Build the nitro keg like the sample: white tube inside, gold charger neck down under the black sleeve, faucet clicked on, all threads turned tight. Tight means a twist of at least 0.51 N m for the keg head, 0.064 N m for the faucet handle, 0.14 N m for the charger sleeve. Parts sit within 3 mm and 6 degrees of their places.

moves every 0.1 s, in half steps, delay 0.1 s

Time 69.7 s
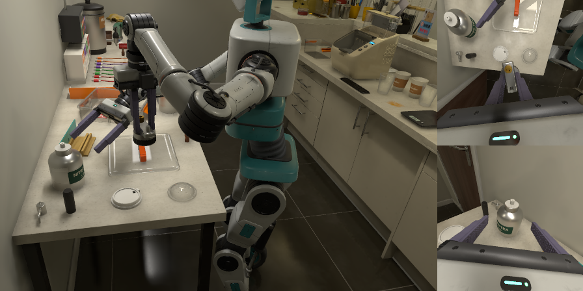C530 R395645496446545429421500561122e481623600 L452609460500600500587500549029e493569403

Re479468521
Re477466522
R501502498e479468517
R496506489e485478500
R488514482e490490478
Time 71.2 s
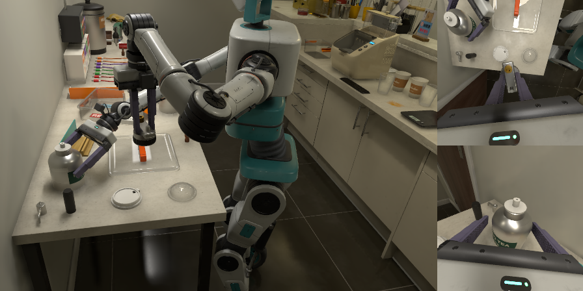C530 R383659479446545429421500561122e473609576 L452609460500600500587500549029e493569403

hold
hold
hold
R500500500500502500460
R500500500500502500460
R500498500500500500460
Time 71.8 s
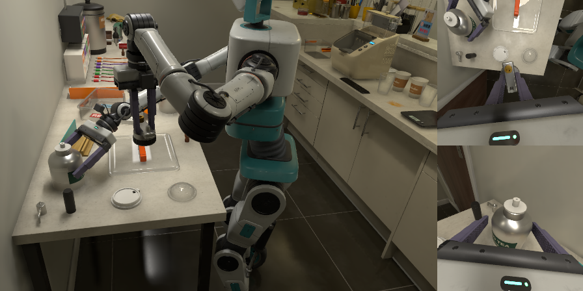C530 R383659479445545430421500562122e473609576 L452609460500600500587500549029e493569403

hold
R501500498500500500460
R501500498500500500490
R501492498500500500490
R500480500500500500490
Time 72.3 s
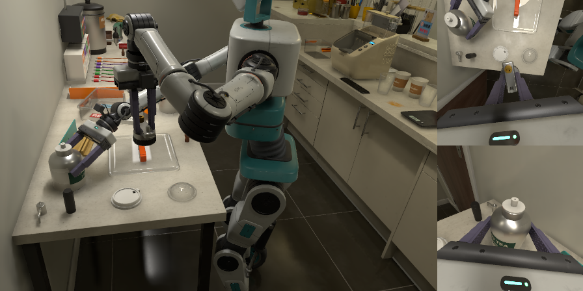C530 R383659479445546430421500562100e473609576 L452609460500600500587500549029e493569403

R505466513499498502500
R518462539499494502500
R528468565500492500500
R533476583500490500500
R533494574497490501500
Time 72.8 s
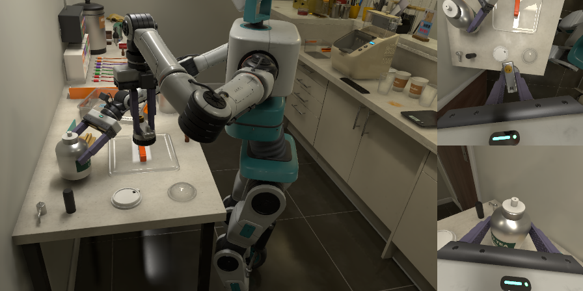C530 R388651492449546428418500558100e470608597 L452609460500600500587499549029e494569403

R524520550
R511532525500496500500
R505530509500498500500
R501520503
R500514500
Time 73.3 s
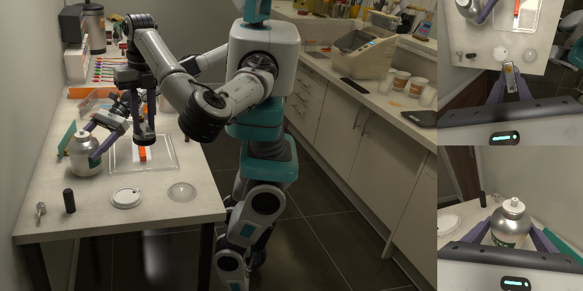C530 R391658499451546426416500555100e473611604 L452609460500600500587500549029e493569403

R500504500
hold
hold
L490502507500502500500
L476506515500506500500
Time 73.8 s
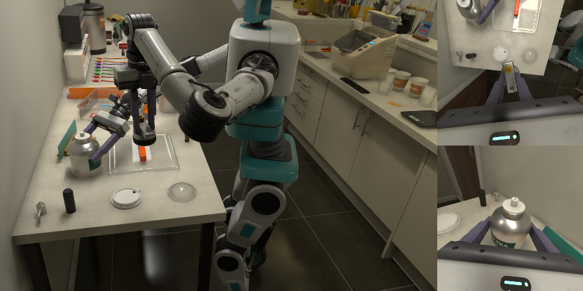C530 R391659499451545426416500555100e473611604 L451609460500600500588500548029e493569404

R500502500 L453514527500510500500
L433520538500512500500
L420522547499516502500e436502541
L414526551501518503500e434502549
L411526552501518503500e436500555
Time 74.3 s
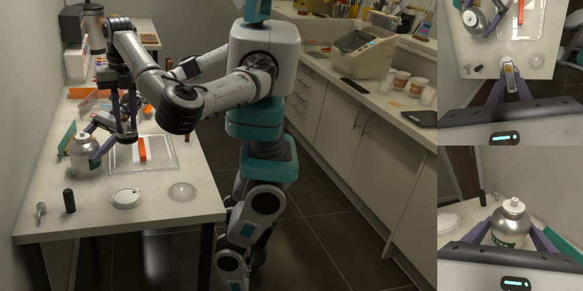C530 R391659499451545426416500555100e473611603 L433615471501600500593499537029e477570414

L412526550499518502500
L413522549499516502500
L418522546501516503500
L435518537501512503500
L456512524501508503500
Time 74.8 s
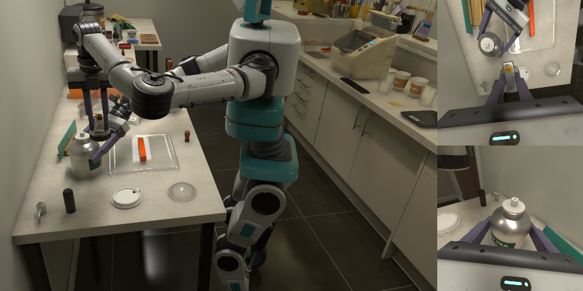C530 R391659499451545426416500555100e473611603 L412622483501600500597499523029e462571430

L474506515501506503500
L486502507
hold
hold
hold
hold
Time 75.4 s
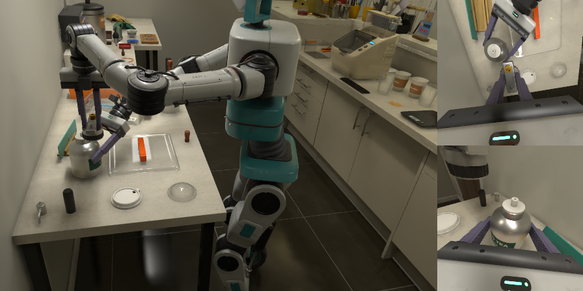C530 R391659499451545425416500555100e473611603 L408623485500600500598500520029e460571433

hold
L491500509
L482502520
L466506537
L453510551
L446512561
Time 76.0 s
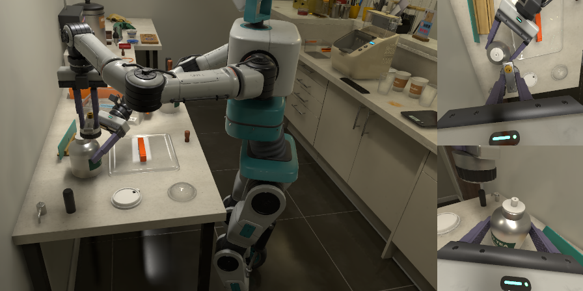C530 R391659499451545426416500555100e473611603 L402624491501600500598499520029e455571443

L447514560
L462524540
L481534518
L494532504
L497524501
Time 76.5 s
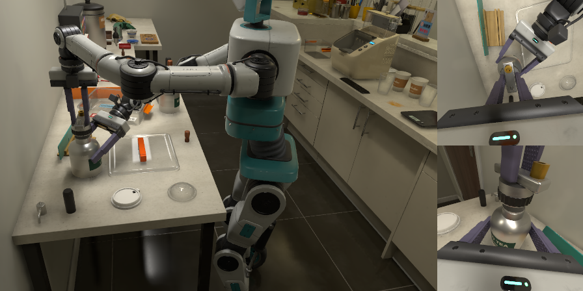C530 R391659499451545425416500555100e473611603 L393631502500600500598500520029e451573455

L500514500
L500508500
hold
L499504497
hold
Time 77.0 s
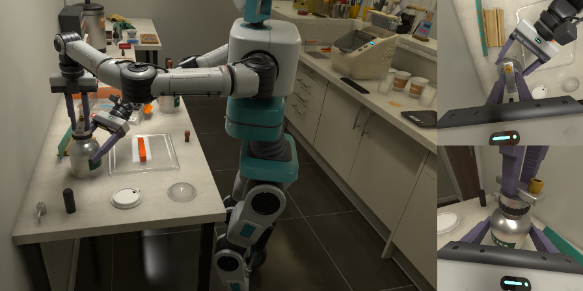C530 R391659499451545425416500555100e473612603 L393633502501600501598499520029e451574455

hold
L499504497499526502500
L499504497499554502500
L499504497499574502500
L498502499499588502500
L500502500499594502500
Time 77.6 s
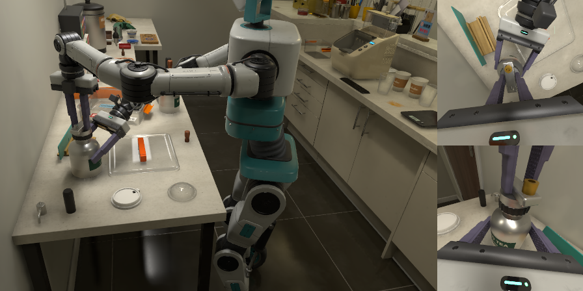C530 R391659499451545425417500555100e473612603 L393633502501600500595499469029e451574455

L501502498499596502500
L499502497501596503500
L498502499500594500500
L498502499500594500500
L500500500501594503500
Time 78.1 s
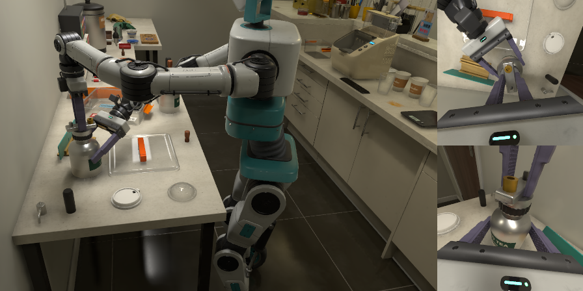C530 R391659499451545425417500555100e473612603 L393633502501600499535499406029e451573456

L501500498502594501500
L498500499502592501500
L498500499502582501500
L500500500502564501500
L500500500502536501500
